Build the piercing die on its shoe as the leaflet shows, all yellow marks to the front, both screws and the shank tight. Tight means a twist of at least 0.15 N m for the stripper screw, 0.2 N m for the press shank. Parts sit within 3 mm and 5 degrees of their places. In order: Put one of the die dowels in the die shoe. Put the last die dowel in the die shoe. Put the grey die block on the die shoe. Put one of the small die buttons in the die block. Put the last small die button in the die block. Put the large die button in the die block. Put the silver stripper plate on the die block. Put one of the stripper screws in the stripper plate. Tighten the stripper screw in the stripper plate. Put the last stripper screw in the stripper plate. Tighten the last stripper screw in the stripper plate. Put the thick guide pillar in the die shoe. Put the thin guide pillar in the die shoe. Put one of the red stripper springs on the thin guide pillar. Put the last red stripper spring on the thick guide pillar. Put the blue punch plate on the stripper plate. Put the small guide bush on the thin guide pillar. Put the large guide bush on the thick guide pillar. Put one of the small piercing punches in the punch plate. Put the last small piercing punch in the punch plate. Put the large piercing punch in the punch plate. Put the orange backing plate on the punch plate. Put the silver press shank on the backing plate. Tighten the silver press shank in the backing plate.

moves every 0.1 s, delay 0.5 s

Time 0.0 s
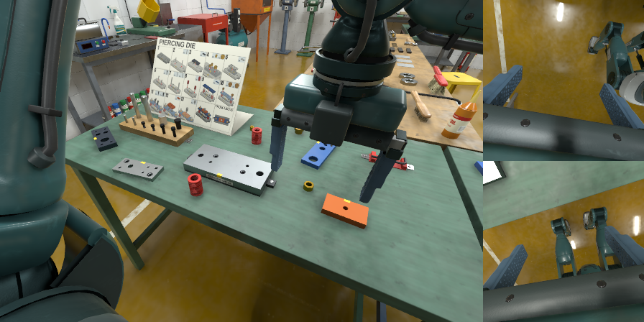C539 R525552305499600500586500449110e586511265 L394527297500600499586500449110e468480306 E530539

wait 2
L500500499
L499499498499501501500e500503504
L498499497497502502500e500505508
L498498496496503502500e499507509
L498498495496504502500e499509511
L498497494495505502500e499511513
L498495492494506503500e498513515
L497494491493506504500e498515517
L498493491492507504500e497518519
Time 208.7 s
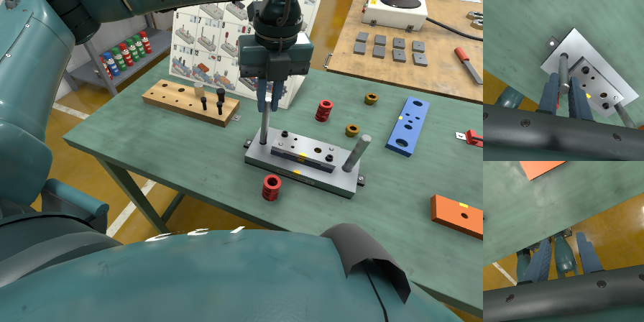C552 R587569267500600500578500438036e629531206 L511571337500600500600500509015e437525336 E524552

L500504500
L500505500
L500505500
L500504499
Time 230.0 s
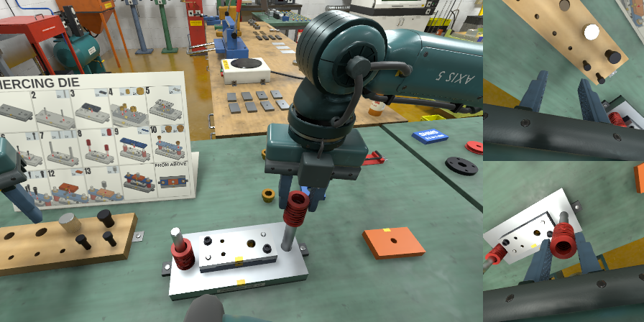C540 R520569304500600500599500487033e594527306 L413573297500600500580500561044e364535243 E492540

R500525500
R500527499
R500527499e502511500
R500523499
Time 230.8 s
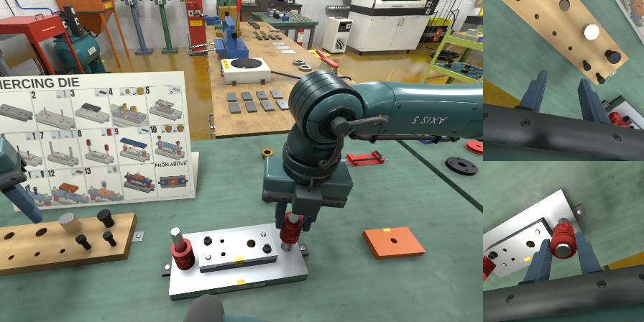C540 R520584304500600501599500487033e594535307 L413573297500600500580500561044e364535243 E492540

hold
hold
R499500499499500500511
hold
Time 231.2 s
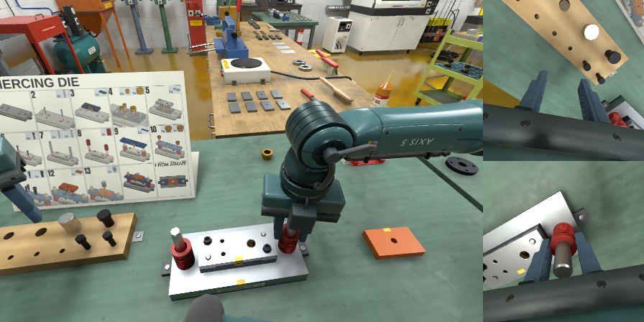C540 R520591304500600501599500487033e595538307 L413573297500600500580500561044e364535243 E492540

hold
hold
R500494500
R500484500
R500473500
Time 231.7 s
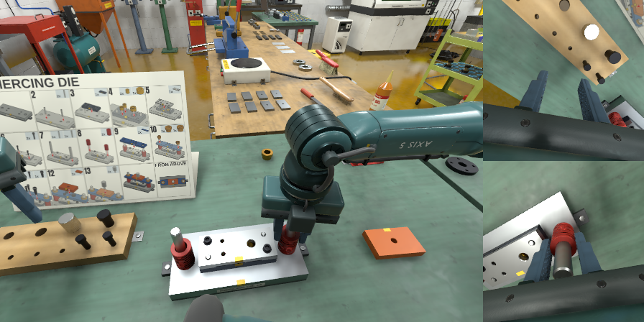C540 R520591304500600501599500487037e594538307 L413573297500600500580500561044e364535243 E492540

R500463500
R502463505500506500500
R505471513500517500500
R508483519500526500500e506489494
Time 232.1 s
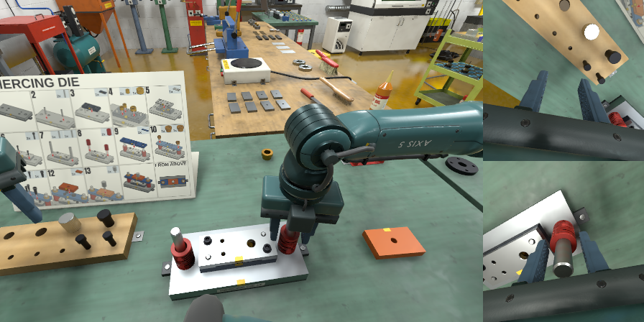C540 R520589304500600500599500487044e595537307 L413573297500600500580500561044e364535243 E492540

R509495523500530500500e507494494
R510503526500532500532e507499495
R510505527500533500500
R510506526500533500500
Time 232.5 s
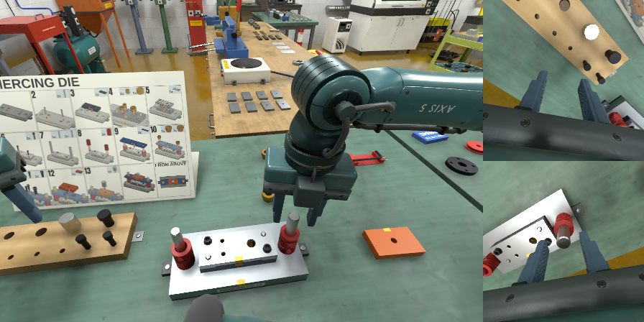C540 R521574306500600501598501480044e595530306 L413573297500600500580500561044e364535243 E492540

R510508525500533500500
R510508524500533500500
R510508524500533500500
R510509525501533500500
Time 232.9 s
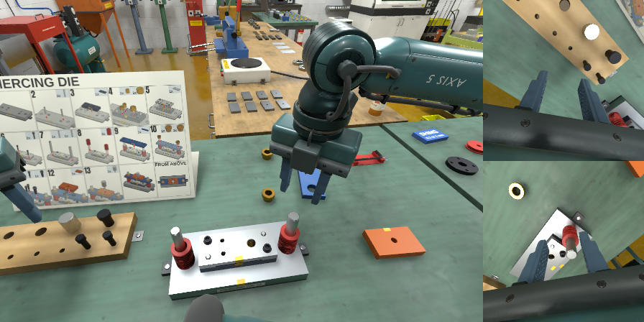C540 R525572316500600500578500438049e598529303 L413573297500600500580500561044e364535243 E492540

R510509525501533500500
R510509525501532500500e500500500
R509509524500532500500e500499500
R509509524500533500500
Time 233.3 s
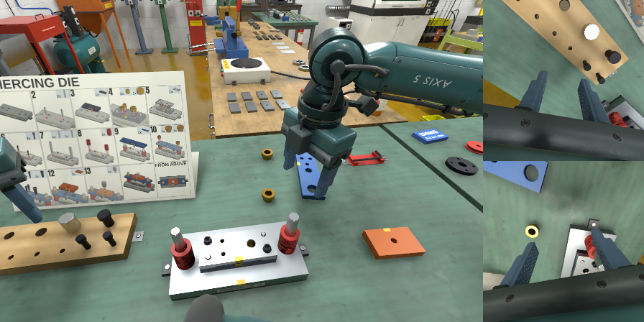C540 R529575327500600500537500407076e599531303 L413573297500600500580500561044e364535243 E492540

R510509525501533500500
R510510524501533500500
R509511524500533500500
R509511524500532500500
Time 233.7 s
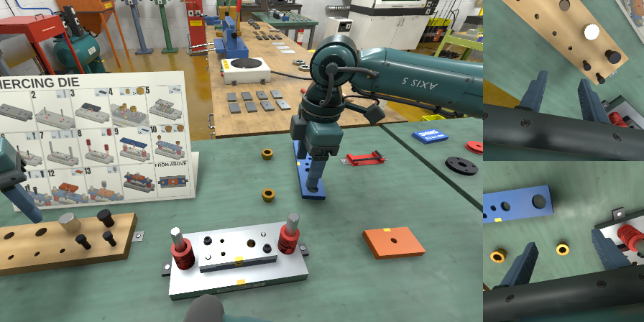C540 R534580338500600500488500401076e599532303 L413573297500600500580500561044e364535243 E492540

R509511524501533500500
R509512523501533500500
R509512523501532500500
R509513523501533500500
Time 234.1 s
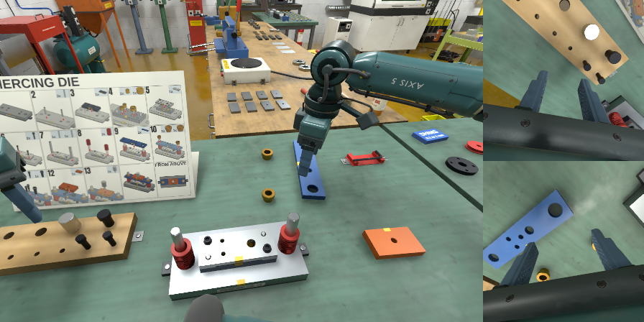C540 R538584349500600500440500420076e598533304 L413573297500600500580500561044e364535243 E492540

R509516521500533500500e491504506
R507516517500527500500e492504505
R504515512501519500500e494505504
R502512506501511500500
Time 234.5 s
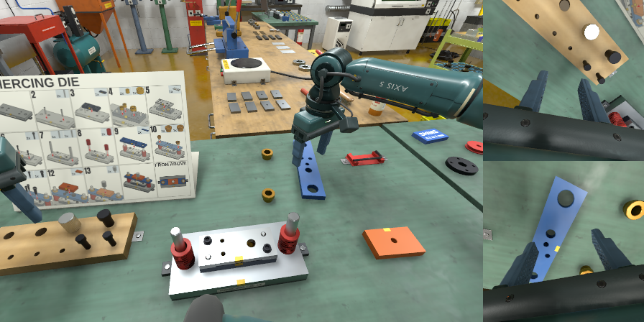C540 R542589359500600500409500459076e595536307 L413573297500600500580500561044e364535243 E492540

R501505502500505500500
hold
R500500500
hold
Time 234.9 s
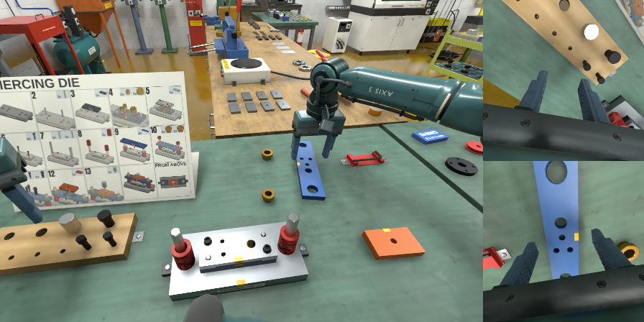C540 R546596367500600499400500502076e591538309 L413573297500600500580500561044e364535243 E492540

R500505501
R501513501501500500500
R501517501
R500517501
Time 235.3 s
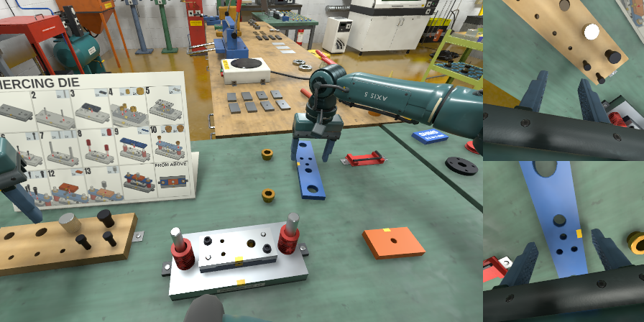C540 R546598368500600499400500510076e591539309 L413573297500600500580500561044e364535243 E492540

R500512500
hold
R500501500
hold
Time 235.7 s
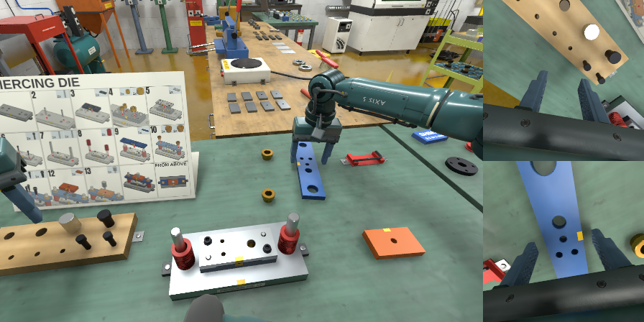C540 R547603369500600500400500510076e591541309 L413573297500600500580500561044e364535243 E492540

R500500500500501500460
R500500500500501500460
R500499500500500500460
R500500500500499500460
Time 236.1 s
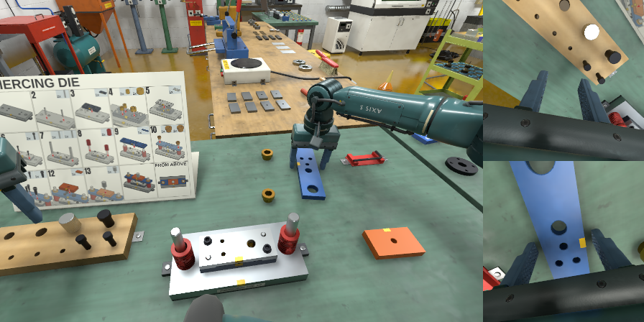C540 R547606369500600500400500510076e591542309 L413573297500600500580500561044e364535243 E492540

R500500500500500500460
R500500500500500500490
R500500500500500500490
R500500500500500500490
hold
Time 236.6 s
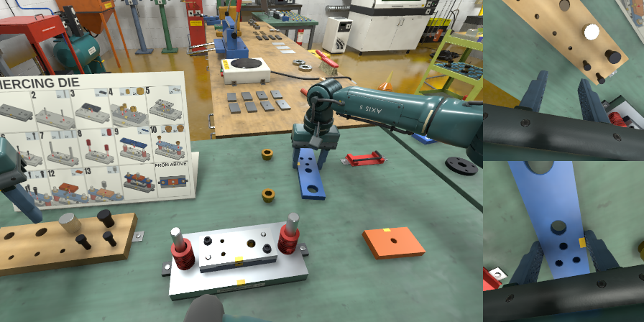C540 R547606369500600500401500511056e591542309 L413573297500600500580500561044e364535243 E492540

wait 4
R499491499500497500500
R496483496500494500500
R491475492500488500500
R487472488500484500500
R485471485500482500500
R484475483501482500500
R484479482501482500500
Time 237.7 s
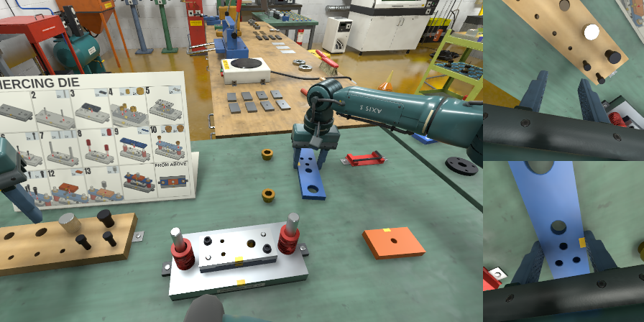C540 R546605368500600500400500507056e591541308 L413573297500600500580500561044e364535243 E492540

R484482482500483500500
R483482482500483500500
R482482481500482500500
R482483481499481500500
